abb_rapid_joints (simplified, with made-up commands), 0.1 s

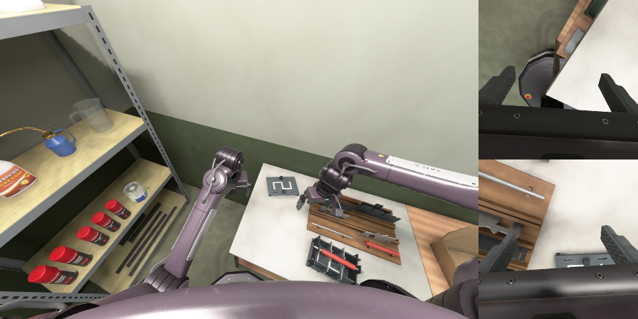R joints 75 70 -97 110 -71 -12 128, 394 -326 835, 0 0 -100, 0 100 0, 110. L joints 13 -8 -29 100 -2 -115 32, 443 1 884, 0 0 -100, 0 -100 0, 110. Torso joints 743. Base. Camera 132 -8 1451, 65 -4 -76, -6 -100 0
T_ROB_R: MoveAbsJ [75.5,70.2,-97.4,109.6,-71.4,-11.6,127.8], v10, fine, tool0;
T_ROB_R: g_MoveTo 110.0;
T_ROB_L: MoveAbsJ [12.7,-8.3,-29.2,100.0,-2.2,-115.1,32.2], v10, fine, tool0;
T_ROB_L: g_MoveTo 110.0;
Set_torso [743.2];
Set_base [0.0,0.0,0.0];

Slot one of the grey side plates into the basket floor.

T_ROB_R: MoveAbsJ [75.4,70.5,-97.5,108.9,-71.1,-11.4,126.2], v30, fine, tool0;
T_ROB_L: MoveAbsJ [12.7,-8.3,-29.3,99.9,-2.2,-115.0,32.3], v10, fine, tool0;
Set_base [0.1,0.0,0.0];
